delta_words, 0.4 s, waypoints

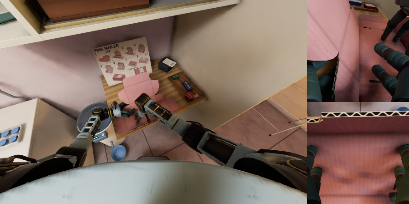R -57 681 296, -1 100 2, -91 0 -41, 112, tips 18 -66 131, 19 66 131, -19 66 131, -19 -66 131. L -154 658 360, 90 24 37, 41 -14 -90, 45, tips 19 30 131, 19 -31 131, -19 -31 131, -19 30 131. Base. Head 0 58. Camera 1556, 0 85 53, 100 0 0

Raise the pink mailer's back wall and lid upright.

R right 1 down 5 near 1 tipaway 0 close 11t500502501i500494503m500499500r500500501 L near 2 tipaway 0 close 17t500491500i500499500m500508500r500492500 B500500500
